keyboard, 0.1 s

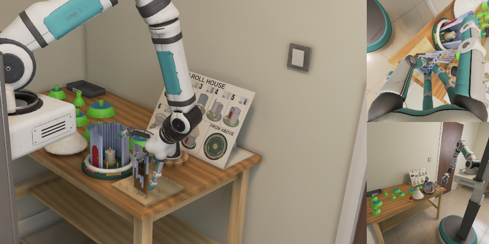R -87 686 1363, -47 74 48, 70 -2 71, 6, tips 0 -11 146, 96 -31 142, 7 9 146, -7 9 147, -90 -29 145. Base. Camera 840, 2 38 92, 100 -5 0

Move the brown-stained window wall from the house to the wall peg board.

> f4 x6
